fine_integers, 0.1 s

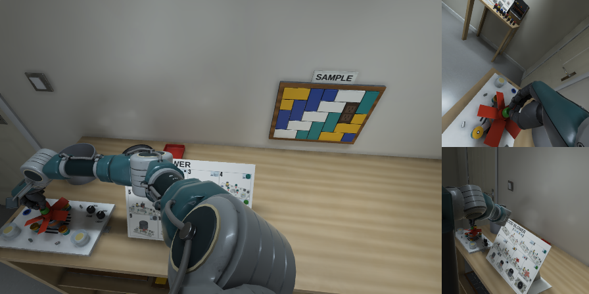R 696 -391 1013, 5 0 -100, 100 3 5, 0, tips 16 41 123, 23 56 124, 6 55 124, -10 40 66, -21 39 59. Base. Head -83 43. Camera 65 -88 1629, 9 -73 -68, -99 -12 0
69574,-39106,101339,21661,22252,527,0,1573,4143,12308,2290,5609,12444,622,5470,12433,-996,4015,6565,-2122,3917,5925,0,0,0,-14487,7471

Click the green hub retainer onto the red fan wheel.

69592,-39079,101178,21660,22253,529,0,1627,4619,12092,2300,5405,12357,572,5133,12294,-999,3980,6443,-2101,3920,5839,-1,7,1,-14475,7469
